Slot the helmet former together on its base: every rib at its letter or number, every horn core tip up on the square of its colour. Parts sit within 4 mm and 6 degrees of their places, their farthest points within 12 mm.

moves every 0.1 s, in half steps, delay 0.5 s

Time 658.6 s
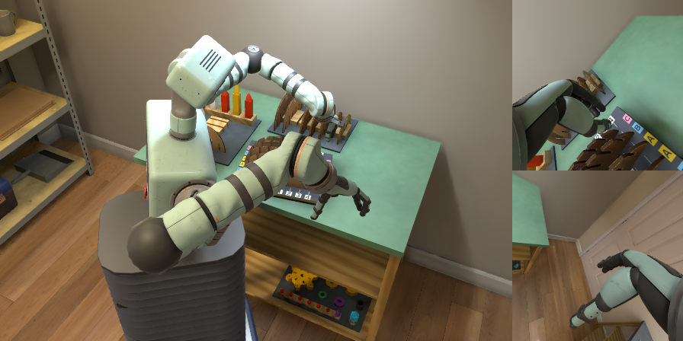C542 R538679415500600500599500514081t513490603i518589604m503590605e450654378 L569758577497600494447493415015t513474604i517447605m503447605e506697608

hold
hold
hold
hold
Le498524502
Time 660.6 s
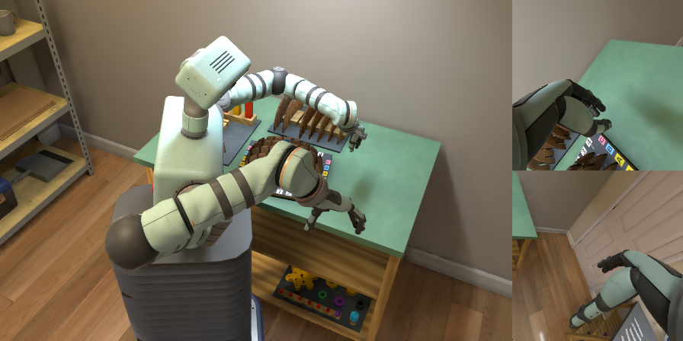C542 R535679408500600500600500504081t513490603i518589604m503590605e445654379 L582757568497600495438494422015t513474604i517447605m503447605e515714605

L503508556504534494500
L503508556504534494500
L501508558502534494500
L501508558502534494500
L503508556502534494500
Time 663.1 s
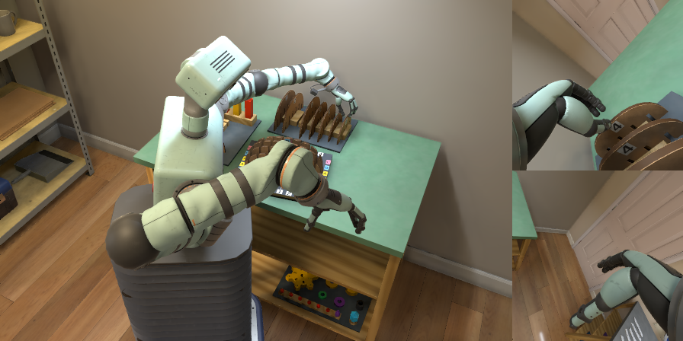C542 R535679408500600500600500504081t513490603i518589604m503590605e445654379 L587770634519598490413521545015t513474604i517447605m503447605e497723616

hold
hold
L496510498
L496524496
L496528498
L498526498
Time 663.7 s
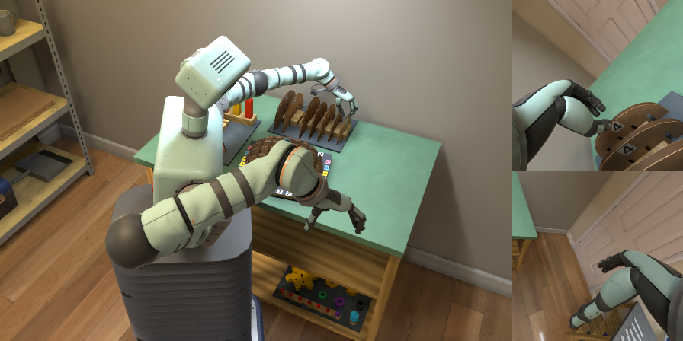C542 R535679408500600500600500504081t513490603i518589604m503590605e445654379 L587770634519598490413521545015t513474604i517447605m503447605e498723616

L498514498
hold
hold
hold
Lt501491499i500508498m500505500
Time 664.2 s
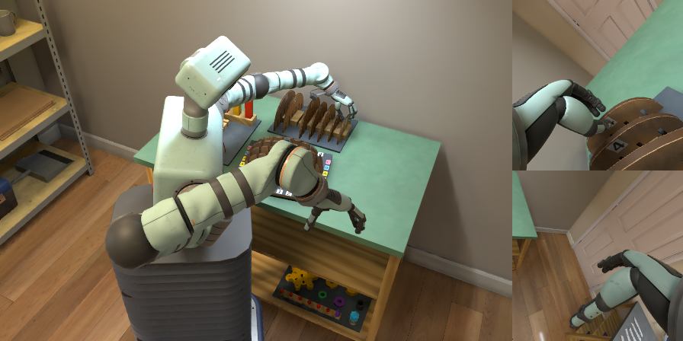C542 R535679408500600500600500504081t513490603i518589604m503590605e445654379 L587776634519598490413521545015t513474604i517447605m503447605e498725614

hold
Lt501491499i500508498m500505500
Lt501490498i500507497m500503500
Lt500490498i500508497
Lt500489497i500509496
Lt499486496m501503500
Lt500483494m501504499
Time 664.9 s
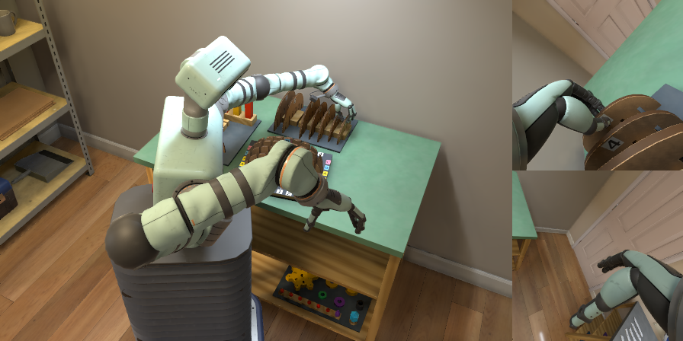C542 R535679408500600500600500504081t513490603i518589604m503590605e445654379 L587777634519598490413521545004t513469604i517453604m503451605e499726613

Lt500483493m501505499
hold
hold
L498482498
L498468498
L498456498
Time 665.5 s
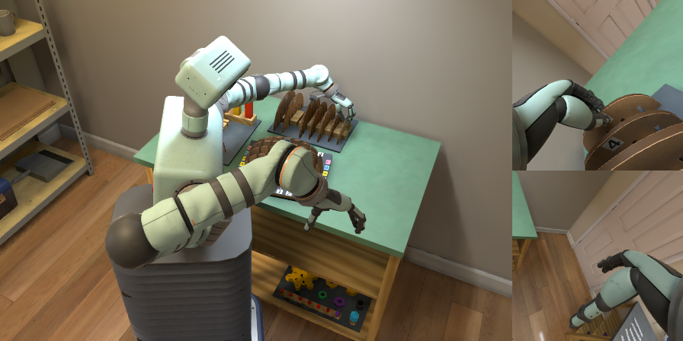C542 R535679408500600500600500504081t513490603i518589604m503590605e445654379 L587777634519598490413521545001t513466605i519453604m504452606e499726614

L498452498
L498456500
L496466500500500500500t501494497m499502498
L498478498t501491496m498501498
Lt502489495
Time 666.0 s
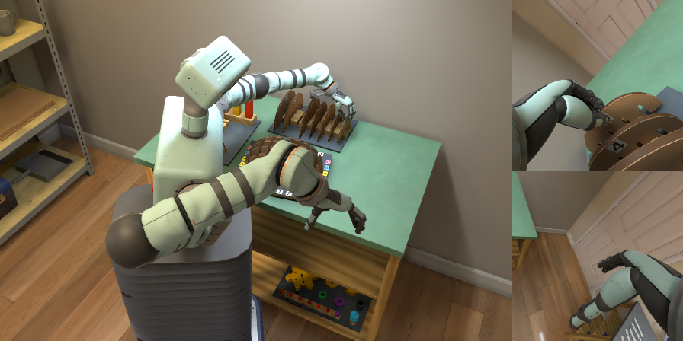C542 R535679409500600500600500504081t513490603i518589604m503590605e445654379 L587774634519598490413521545001t513466604i519452605m504452607e498725615

Lt502484493m499503497
Lt503482492m500505497
L496492500m501507497
L496472500
L498448498
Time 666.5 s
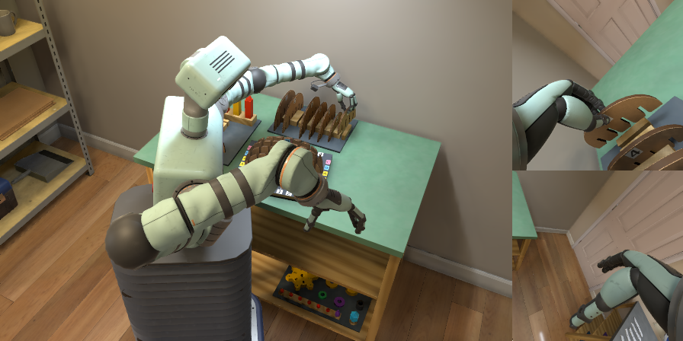C542 R535679408500600500600500504081t513490603i518589604m503590605e445654379 L587765634519598491413521545002t513468604i519454604m503452606e496721617

L498426498
L498414498
L498408498
L498408498
L498412498e504454504
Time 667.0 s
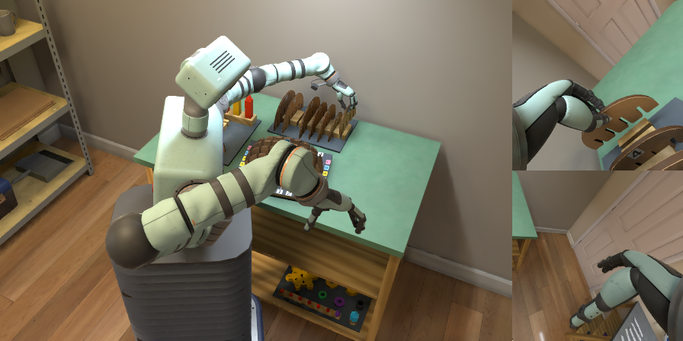C542 R535679409500600500600500504081t513490603i518589604m503590605e445654379 L587762634519598490413521545001t513466604i519453604m502452605e495719618

L498420498
L496434498
L496450500
L498472500
L498488498
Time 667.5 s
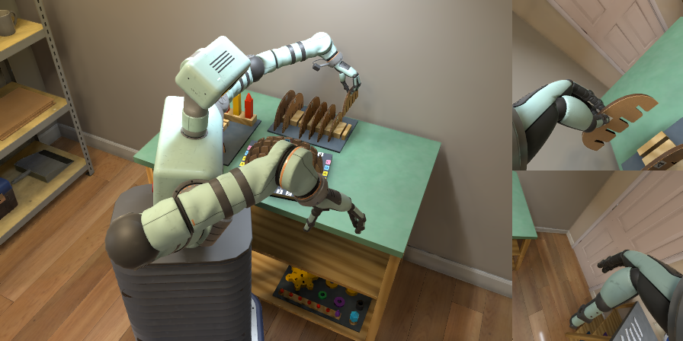C542 R535679408500600500600500504081t513490603i518589604m503590605e445654379 L587739634519598491413521545001t513466604i519453604m502452605e494708621

hold
hold
hold
B497498507
B492495520
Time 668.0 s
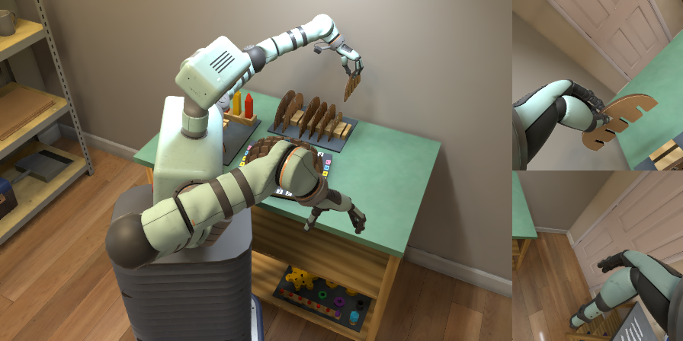C542 R535679408500600500600500504081t513490603i518589604m503590605e445654379 L587727634519598490413521545001t513466604i519453604m502452605e495703621

B486492535
B481490548
B477487558
B474485565
B473483570
B472483572
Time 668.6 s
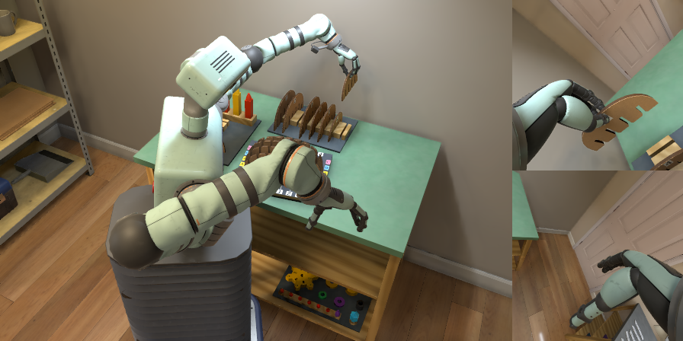C542 R537679411500600500600500508081t513490603i518589604m503590605e448654377 L579727638519598491411521541001t513466604i519453604m502452605e484703621

B472483571
B474485566
B478486559
B481489549
B486492537
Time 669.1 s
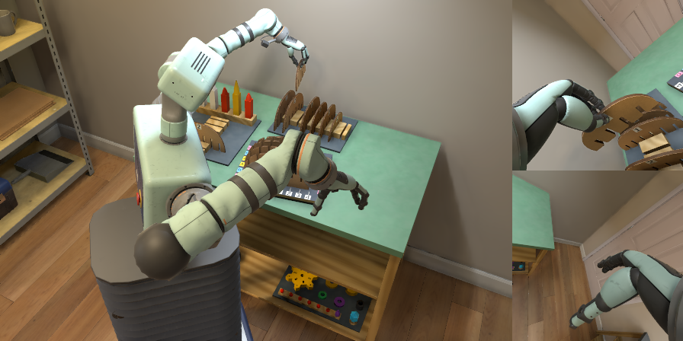C542 R539679423500600500596500529081t513490603i518589604m503590605e460654372 L534726655521598495405521522001t513466604i519453604m502452605e449703619

L502498500 B491495523
hold
hold
hold
hold
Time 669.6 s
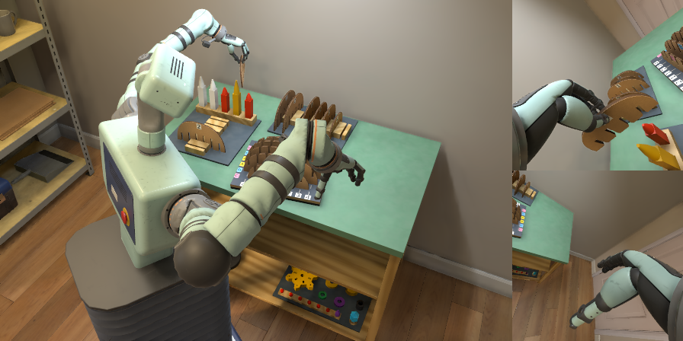C542 R541679437500600500586500551081t513490603i518589604m503590605e477654370 L481726661521598500402521499001t513466604i519453604m502452605e407703606

hold
hold
hold
hold
hold
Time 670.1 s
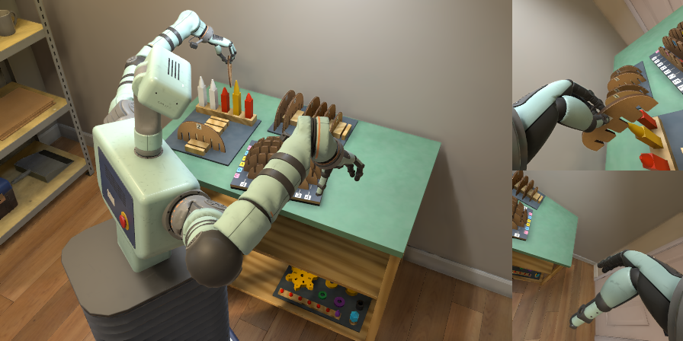C542 R542679441500600500584500554081t513490603i518589604m503590605e479654370 L472727661521598501402521495001t513466604i519453604m502452605e400703603

L505490478500502500500
L513484455500506500500
L518490429500508500500
L526500407500510500500
L528506400500514500500
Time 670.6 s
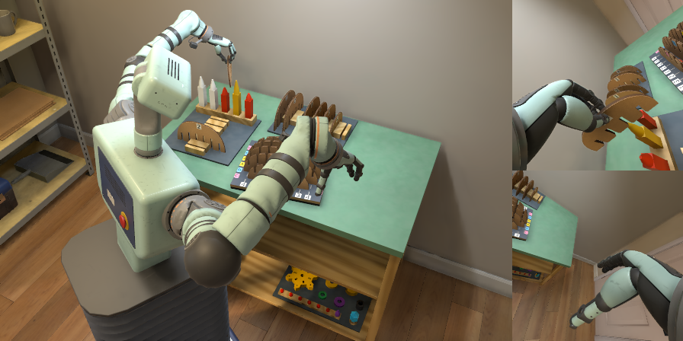C542 R541679440500600500584500554081t513490603i518589604m503590605e479654369 L472726661521598501402521495001t513466604i519453604m502452605e400703603

L530508398500514500500
L530510398498512500500
L530512400498512500500
L530512400498514500500
L530510398498514500500e502498500
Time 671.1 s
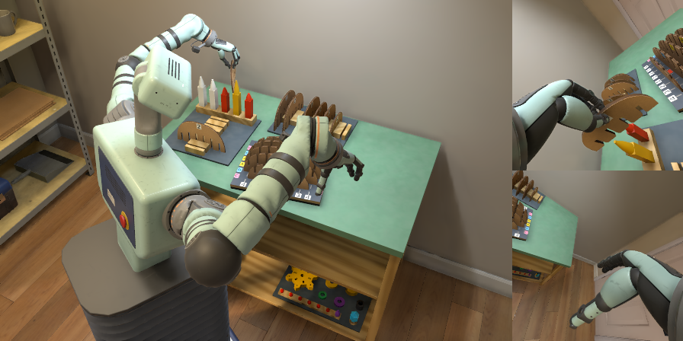C542 R541679440500600500584500554081t513490603i518589604m503590605e479654369 L476726647520598501402520500001t513466604i519453604m502452605e392702602

L530510398500514502500
L530514400500514500500
L530526404498512500500
L527538411500512500500
L520554429500510500500
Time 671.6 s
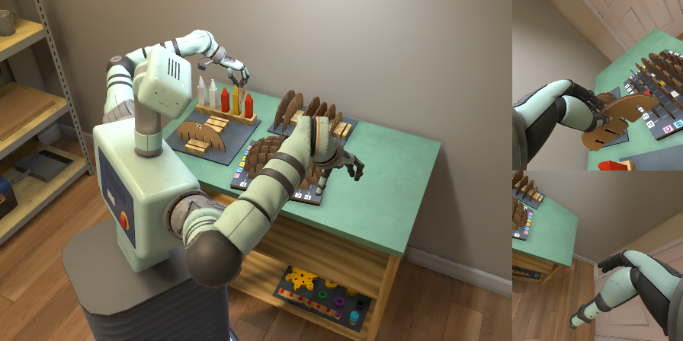C542 R541679440500600500584500554081t513490603i518589604m503590605e479654369 L486730617520598498403520513001t514466604i519453604m502452605e386701601

L513564451
L506560472498504500500
L501548488
L498536496
L498524498
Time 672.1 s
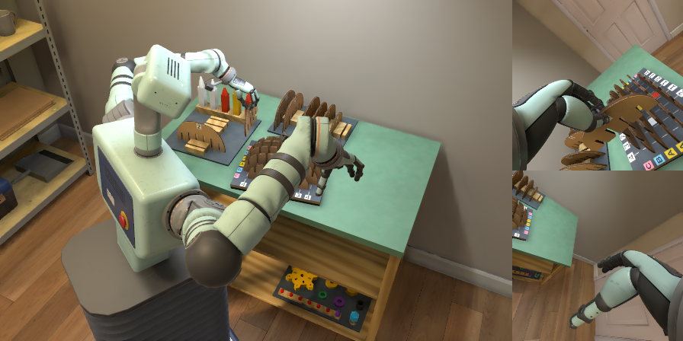C542 R541679440500600500584500554081t513490603i518589604m503590605e479653369 L493736594518598496405519523001t514466604i519453604m503452605e391704602

L498510500
hold
hold
L498502500502498508500
L498508502501496514500
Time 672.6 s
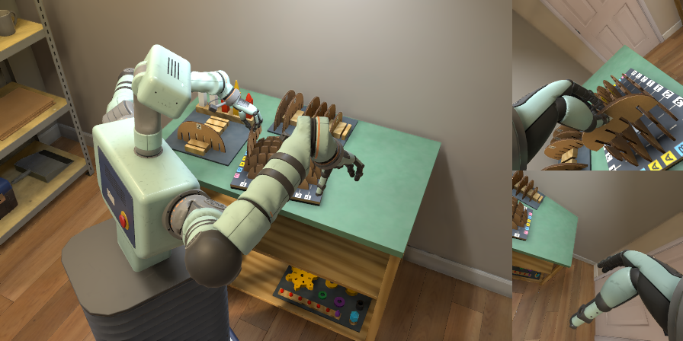C542 R541679440500600500584500554081t513490603i518589604m503590605e479653369 L495752586518598495405519526001t514466604i519453604m503452605e393713601

L498516500
L498522498
L498530498500500502500
L496536500
L498526500t500493498i499508497m502502501
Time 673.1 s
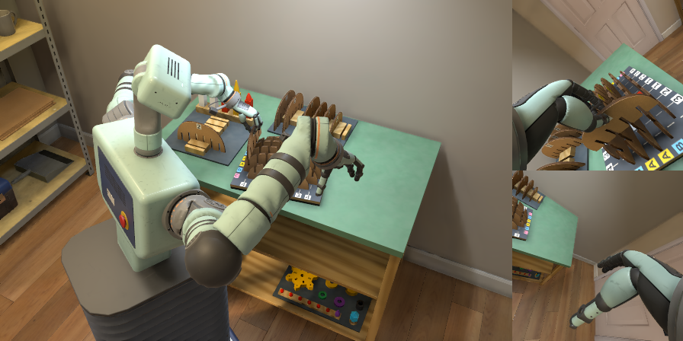C542 R541679440500600500584500554081t513490603i518589604m503590605e479653369 L495754587514599496404515525001t514466604i519453604m503452605e395714601

Lt500490497m502503501
L498500500m502504500
Lt499489497m501505499
L498498500t499487496m500506497
L500502500500496498500t499486495m499505497
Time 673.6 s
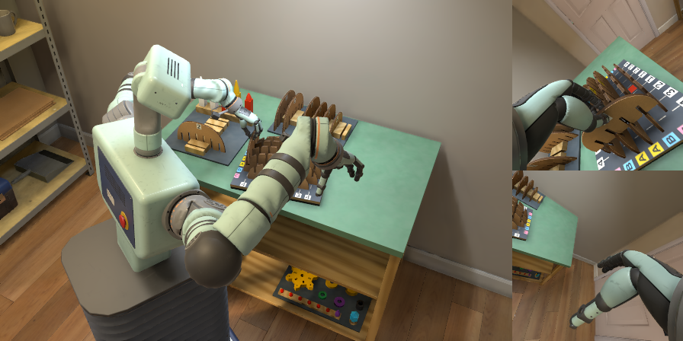C542 R541679440500600500584500554081t513490603i518589604m503590605e479653369 L495761587511599495404512525001t514466604i519453604m503452605e395717601

L500504500498492498500
L500506500
L500506500
L498510500
L498516500
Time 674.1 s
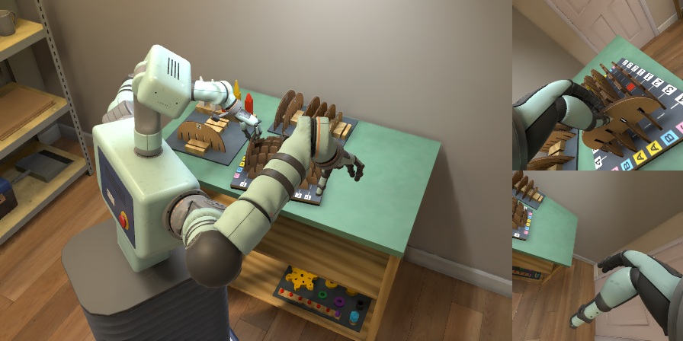C542 R541679440500600500584500554081t513490603i518589604m503590605e479653369 L495763587511599496404512524001t513467605i520454604m505452607e395718601

L498518500
L498518500
L500512500
hold
hold
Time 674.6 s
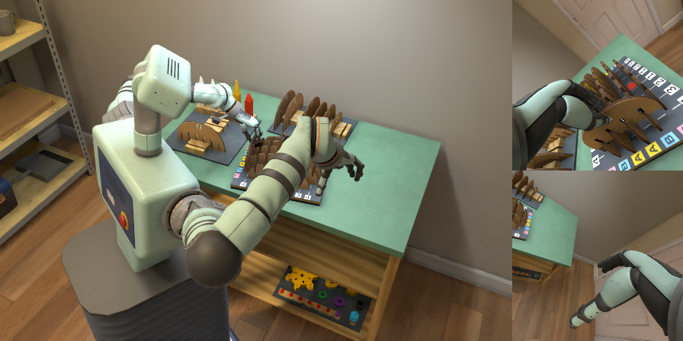C542 R541679440500600500584500554081t513490603i518589604m503590605e479653369 L495765587512599495403513521001t512466605i520454604m504452606e395720600

hold
L498516500
L498534500
L498536498t502493497m500501499
L500532500t503489495i499504498
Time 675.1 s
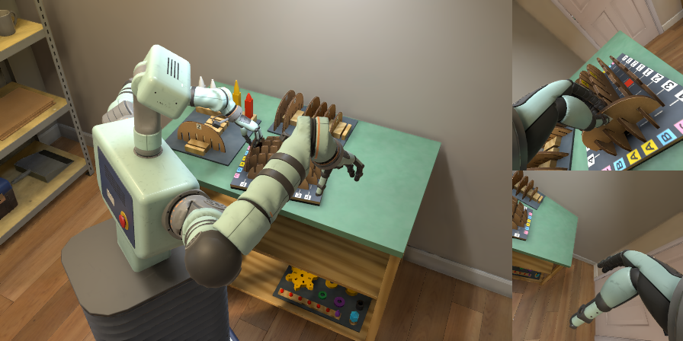C542 R541679440500600500584500554081t513490603i518589604m503590605e479653369 L495769587512599495403513521001t512467605i520453604m504452606e395721600

Lt503487494m499502498
L498506500t503483492m499503497
Lt502483492m499505497
Li499506498
L502504500t501488495i500504499m500505498
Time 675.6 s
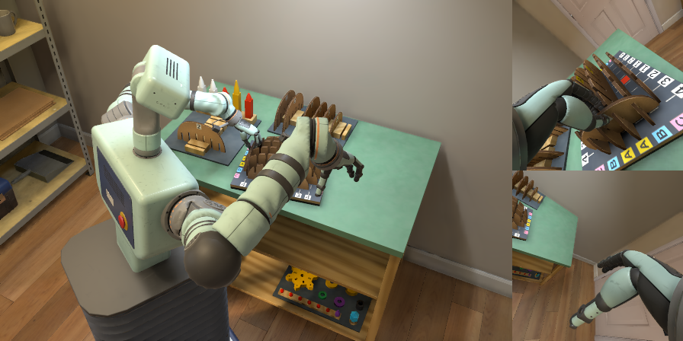C542 R541679440500600500584500554081t513490603i518589604m503590605e479653369 L495774587512599495403513521002t513467605i519454604m504452606e395724599

L506500498t501496499i500501500m500502500
L508496498t500501500i500499500m500499500
L506496498t500501500i500498500m500498500
Lt500501500i500497500m500497500
Lt500501499i501496500m500496500
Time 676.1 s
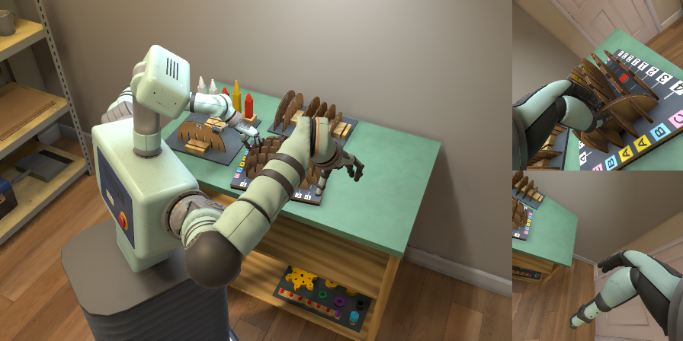C542 R541679440500600500584500554081t513490603i518589604m503590605e479653369 L495775587512599495403513522001t513465603i519453604m503451605e395725599

Lm500495500
Li501497500
L500488498i501497501m500496501
L500466496
L502442496i500497501m499497501
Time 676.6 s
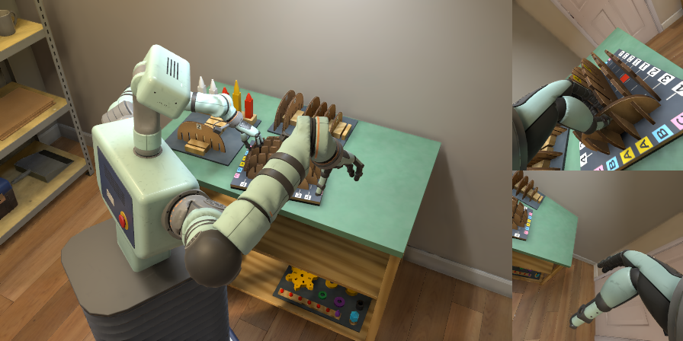C542 R541679440500600500584500554081t513490603i518589604m503590605e479653369 L495775587512599495403513521005t513470604i519452604m503451605e396725599

L500428498
L498432498t500501501i499500500m499500500
L498444500t500503501m500501500
L498460500t500503501i499501501m501502500
L498480500t500503501i499500501
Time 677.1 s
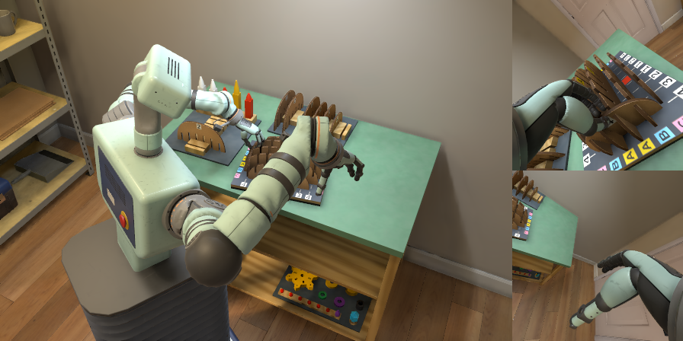C542 R541679440500600500584500554081t513490603i518589604m503590605e479653369 L496768587512599495403513521010t513470603i520448604m503446605e396722600

hold
hold
Lt500501500
hold
B502499499
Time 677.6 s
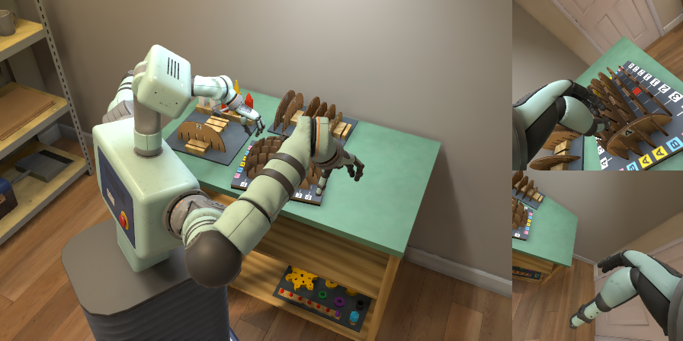C542 R541679440500600500584500554081t513490603i518589604m503590605e479653369 L496756587512599495403513521013t513473604i519448605m503447605e396715601

B509496493
B519492485
B530487477
B540482469
B548478463
B553475458
B557473455
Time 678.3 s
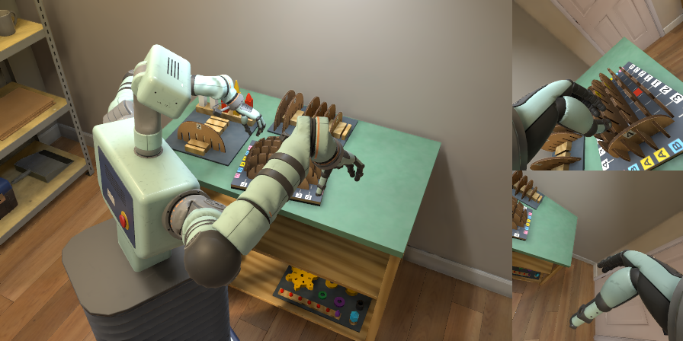C542 R541679439501600500584500553081t513490603i518589604m503590605e480653369 L497756586512599495403513522014t513474604i518447605m503447605e398715602

B557473455
B556474456
B552476459
B547478464
B539482470
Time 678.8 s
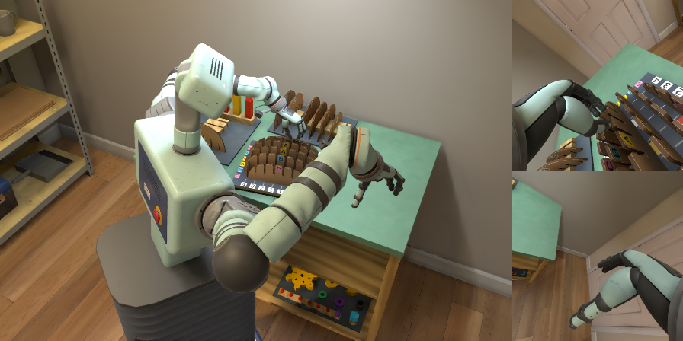C542 R566679426500600500591500541081t513490603i518589604m503590605e495653364 L542756578511599493407513535015t513474604i518447605m503447605e452715607

B529487477
B518492485
B508496493
hold
hold
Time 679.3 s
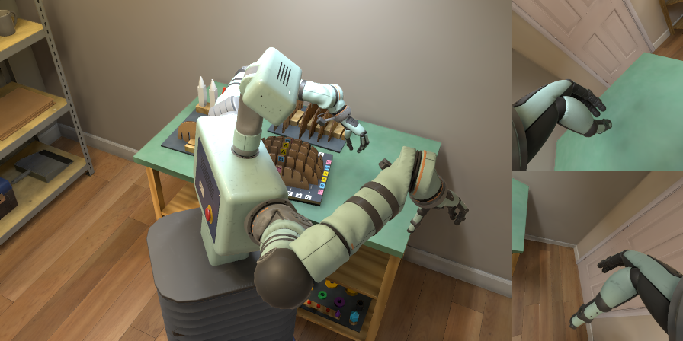C542 R589679407500600500596500527081t513490603i518589604m503590605e508653358 L589756561510599492414513549015t513474604i518447605m503447605e501714605

hold
hold
hold
hold
hold
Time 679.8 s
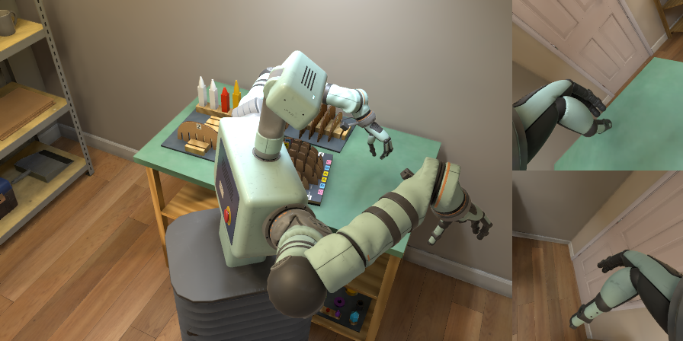C542 R593679402500600500597500523081t513490603i518589604m503590605e510653356 L599756556510599492416513553015t513474604i518447605m503447605e510714603

hold
Le502516496
Le501542490
Le501560484
Le501566478
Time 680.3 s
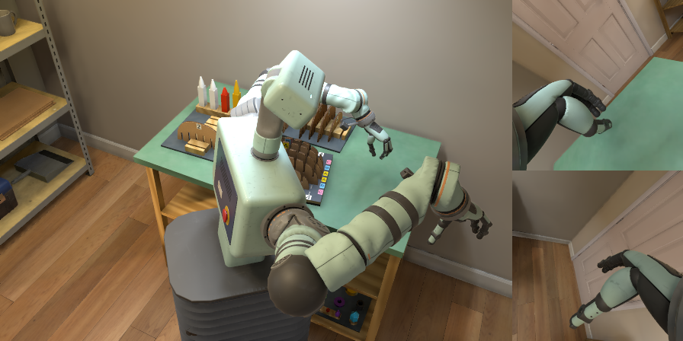C542 R594679402500600500597500523081t513490603i518589604m503590605e511653356 L600756556510599491416513552015t513474604i518447605m503447605e510715603

Le504568474
Le503546480
hold
hold
hold
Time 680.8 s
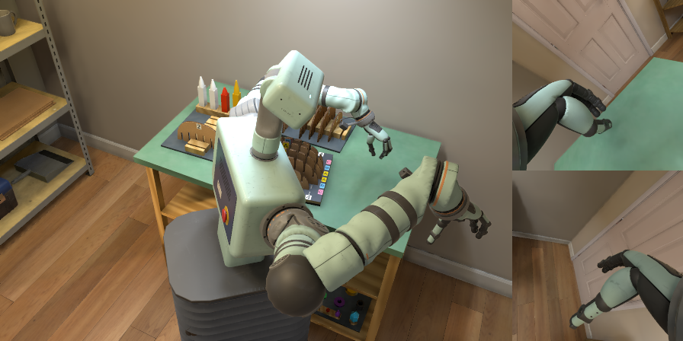C542 R593679402500600500597500523081t513490603i518589604m503590605e511653356 L599756556510599491416513553015t513474604i518447605m503447605e510722601

L493490518
R498498500 L484484539
L474490565500498498500
L469498582500496498500
L466502592e449492509
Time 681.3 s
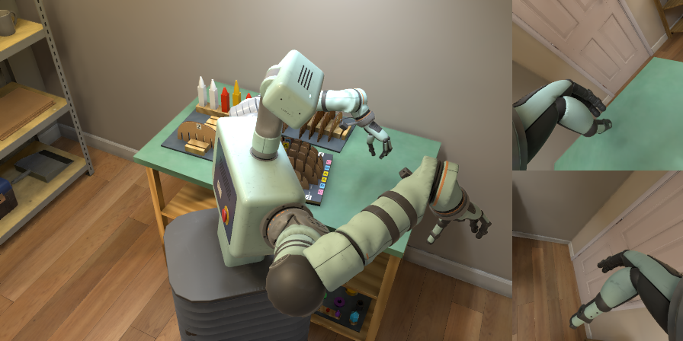C542 R593679402500600500597500523081t513490603i518589604m503590605e511653356 L599756556510599491416513552015t513474604i518447605m503447605e510732598

L466506594500498498500
L466508594500496498500
L466508592
L464506594500496500500
L464506594
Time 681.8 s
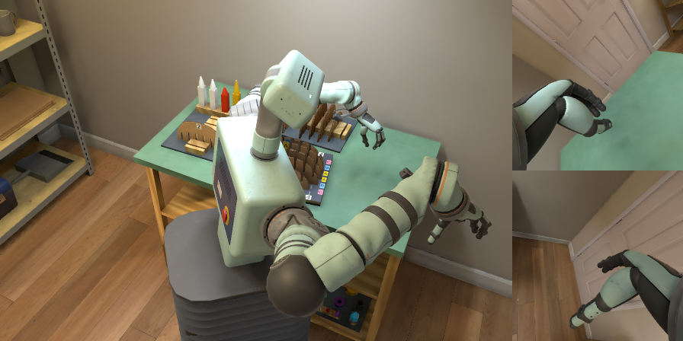C542 R593679402500600500597500523081t513490603i518589604m503590605e511653356 L594755571511599491415514551015t513474604i518447605m503447605e499728601

L466508592502498498500
L466508592502496498500
L466506592
L466506594502496500500
L466508592
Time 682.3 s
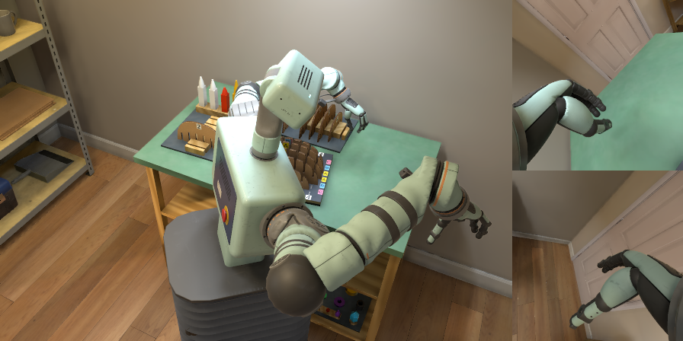C542 R593679402500600500597500523081t513490603i518589604m503590605e511653356 L586757595512599491414515549015t513474604i518447605m503447605e490726602

L467510588502496498500
L471512580
L476512569
L483514547502498502500
L490514525
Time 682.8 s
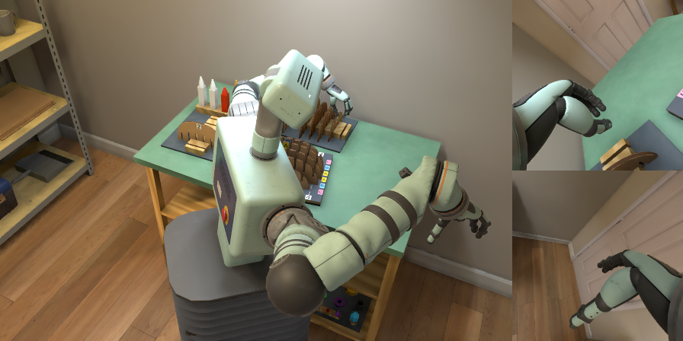C542 R593679402500600500597500523081t513490603i518589604m503590605e511653356 L576760624514599491413517546015t513474604i518447605m503447605e491725602

L495506510
L498498502500500500500
hold
hold
L504510496
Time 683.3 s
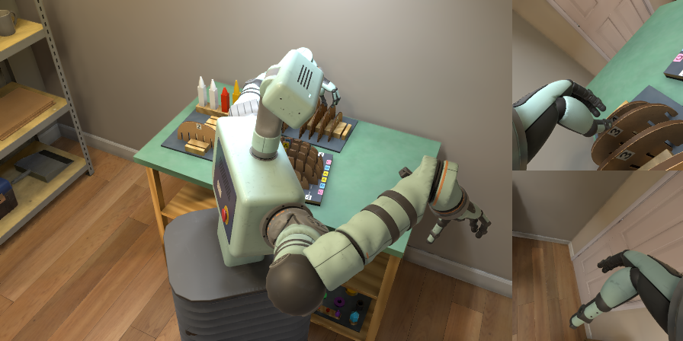C542 R593679403500600500597500523081t513490603i518589604m503590605e511653356 L570764642516598492412518544015t513474604i518447605m503447605e498724602

L506524494502502500500
L504528494
L500524496
L498514498
hold
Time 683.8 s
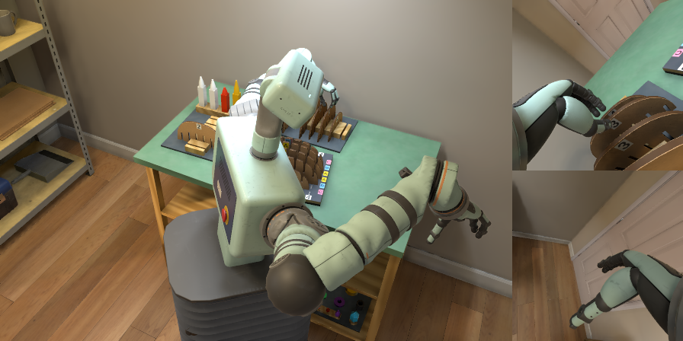C542 R593679402500600500597500523081t513490603i518589604m503590605e511653356 L569765643515598492412518544015t513474604i518447605m503447605e500724602

hold
hold
Lt500491499i500507498m500505500
hold
Lt500490499i499507499m500505500
